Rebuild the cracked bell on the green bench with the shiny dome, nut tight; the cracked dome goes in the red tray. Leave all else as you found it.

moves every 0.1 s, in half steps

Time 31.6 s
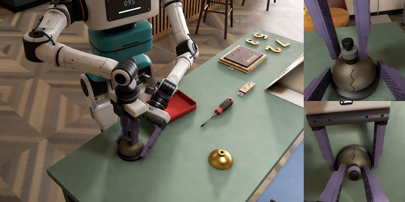C539 R480691437501600499556499417037e411618467 L478704435448548429420501559098e538674554

R499500502502602501463
R500500500500570500500
R500500500500534500500
R500500500500512500500
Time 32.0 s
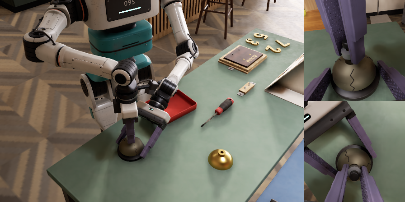C539 R480691437501600500515499401025e411618467 L478704435448548429420501559098e538674554

hold
hold
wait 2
R500500500500454500500
R500500500500408500500
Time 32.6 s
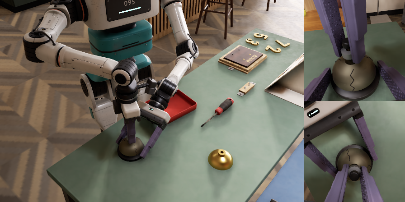C539 R480691437501600500538499408025e411618467 L478704435448547429420501559098e538674554

R500500500500392500500
R500500500500390500500
R500500500500390500500
R500500500498390499500e503496499
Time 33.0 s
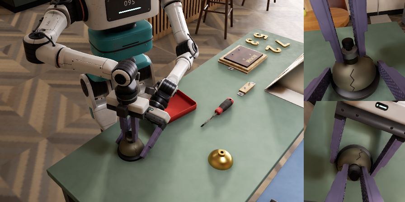C539 R480691437501600500594500466025e411619467 L478704435448547429420501559098e538674554

R500500500498390499500
R500500500498390499500
R500500500498390499500
R500500500498390499500
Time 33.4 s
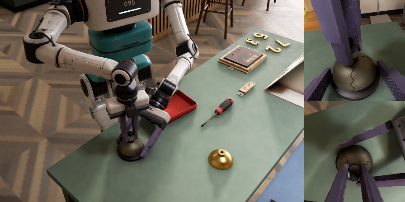C539 R480691437500600500588500547025e411619467 L478704435448547429420501559098e539674554

R501500498498390499500
R502500501498390499500
R502500501498390499500
R502500501498388499500
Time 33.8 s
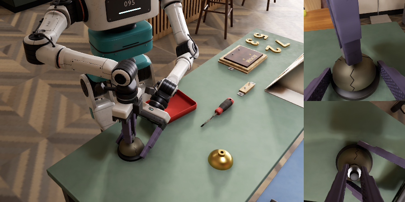C539 R480691437500600500524500597025e411620467 L478704435448547429419501559098e539674554

R502500501498390499500e503496499
R502500501498390499500
R502500501498390499500
R502500501498390499500
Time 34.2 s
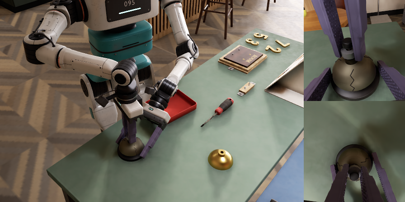C539 R480691437500600500444500583025e411619467 L478704435448547429419501559098e539674554

R502500501498390499500
R502500501498390499500
R502500501498390499500
R502500501498390499500
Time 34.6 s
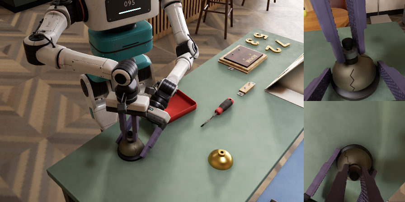C539 R480691437500600500401500514025e411620467 L478704435448547429419501559098e539674554

R501500503500390500500
R501500503500390500500
R501500503500388500500e495494502
R499500502498396499512
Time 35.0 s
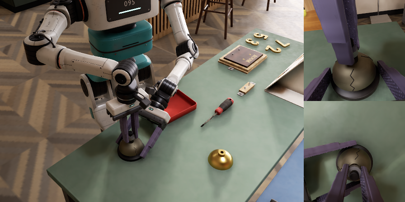C539 R480691437500600500423500436025e411620467 L478704435448547429419501559098e538674554

R499500502500430500500
R499500502500466500500
R499500502500488500500
hold
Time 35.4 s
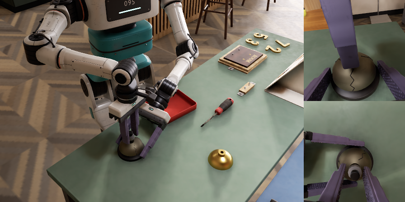C539 R480691437500600500441500419037e411620467 L478704435448548429420501559098e538674554

hold
hold
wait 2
R500500500501546498500
R500500500501592498500
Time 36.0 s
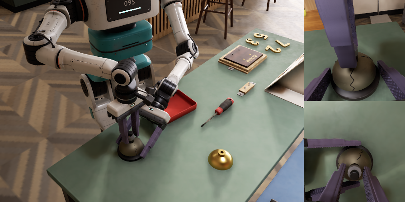C539 R480691437501600500423501436037e410620467 L478704435448548429420501559098e538674554

R500500500500608500500
R500498500502610501500
R500500500502610501500
R500500500500610500500
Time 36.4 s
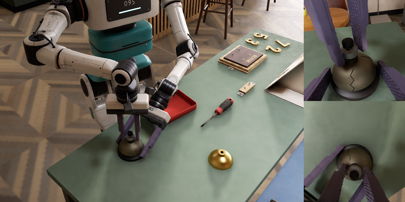C539 R480691437500600500401500513037e411620467 L478704435448547429420501559098e538674554

R500500500500610500500e498492499 Le500502500
R500498500501610498500
R502498501501610498500
R499500502500610500500
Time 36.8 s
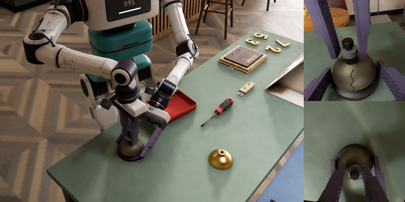C539 R480691437501600500444501583037e411619467 L478704435448547429420501559098e538674554

R499502502502610501500
R500500500500610500500
R500500500500610500500
R500500500501610498500
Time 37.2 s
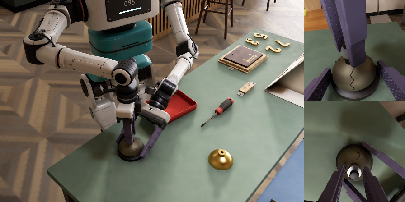C539 R480691437500600500524500597037e411620467 L478704435448547429420501559098e538674554

R500500500501610498500e500490500
R500498500500610500500
R500498500500610500500
R499500502500610500500
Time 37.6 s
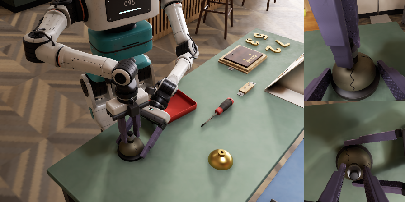C539 R480691437501600499588500547037e411618467 L478704435448547429420501559098e538674554

R500500500503610499500
R500500500503608499500
R500500500500608500500
R500500500500610500500
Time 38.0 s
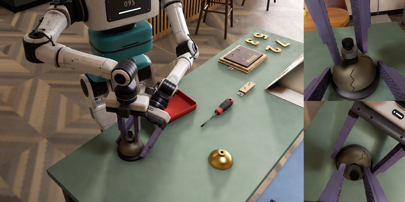C539 R480691437501600500594499467037e411618467 L478704435448547429420501559098e538674554

R500498500500610500500
R499500502502610501500
R499500502502610501500e502490501
R500500500500604500463
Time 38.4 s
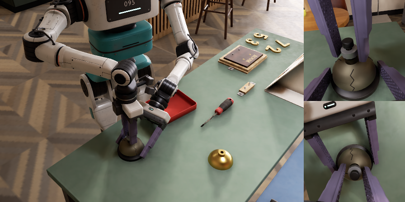C539 R480691437501600500539500408037e411618467 L478704435448547429420501559098e538674554

R500498500500570500500
R500500500500534500500
R500500500500512500500
hold
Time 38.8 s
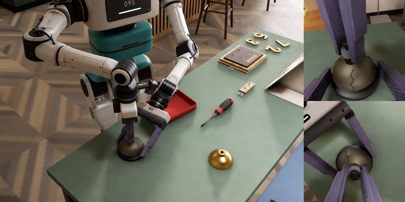C539 R480691437501600500515500401025e411617467 L478704435448547429420501559098e538674554

hold
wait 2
R500500500500454500500
R500500500500406500500
R500500500500392500500
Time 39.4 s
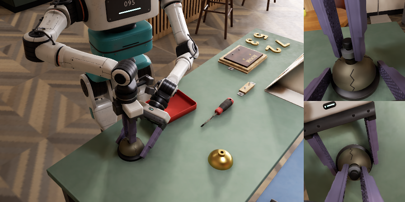C539 R480691437501600500557500418025e411618467 L478704435448547429420501559098e538674554

R500500500498392499500
R500500500498390499500
R500500500498390499500
R500500500498390499500
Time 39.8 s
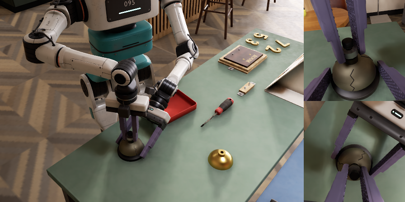C539 R480691437501600500599499486025e411619467 L478704435448547429420501559098e538674554

R500500500498390499500
R500500500498390499500
R500500500498390499500e500494500
R500500500498390499500
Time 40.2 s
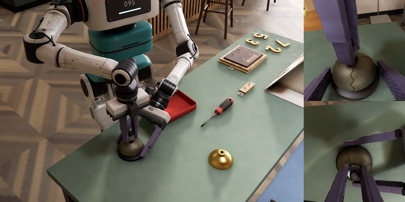C539 R480691437500600500577500564025e411619467 L478704435448547429420501559098e538674554

R500500500498390499500
R500500500498390499500
R502500501498390499500
R502500501498390499500
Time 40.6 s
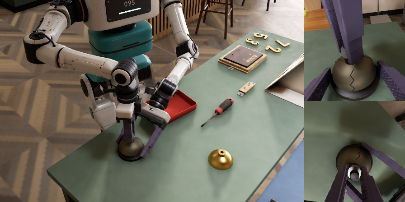C539 R480691437500600500504500600025e411619467 L478704435448547429420501559098e538674554

R502500501498388499500
R500500500498388499500
R500500500499390497500
R502500501499390497500
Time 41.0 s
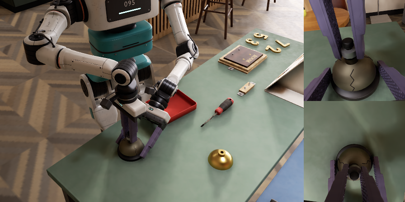C539 R480691437500600500428500569025e411620467 L478704435448547429420501559098e538674554

R502500501498390499500e500494500
R502500501498390499500
R500500500498390499500
R500500500498390499500
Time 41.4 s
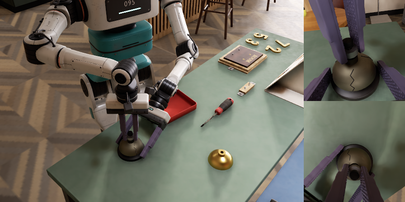C539 R480691437500600500400500493025e411620467 L478704435448547429419501559098e538674554

R500500500498390499500
R500500500498390499500
R500500500500398500512
R500500500500430500500
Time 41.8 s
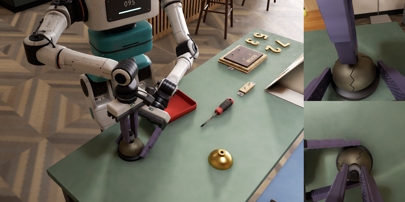C539 R480691437500600500434500425025e411620467 L478704435448547429419501559098e538674554

R500500500498466499500
R500500500498488499500
hold
R500498500
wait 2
